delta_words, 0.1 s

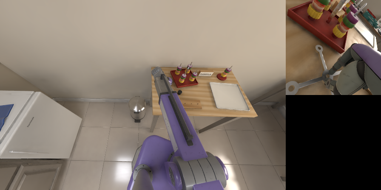R 216 775 577, 0 100 -1, 100 0 9, 0, tips 16 32 120, 17 56 121, 7 32 70, -8 29 64, -17 31 56. Base. Camera 810, 0 85 52, 100 0 0

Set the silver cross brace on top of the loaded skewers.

R right 17 up 11 away 18 ccw 3t504533482i506469483m500500499r500500500l500500501 B500500500
